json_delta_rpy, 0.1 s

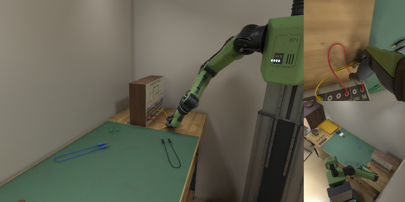R 219 -518 36, 5 -94 -34, 35 33 -87, 9, tips 15 30 125, 15 64 125, 6 43 74, -10 40 66. Base. Camera 918 270 478, -57 -77 -28, -81 59 1

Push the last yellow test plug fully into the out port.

{}
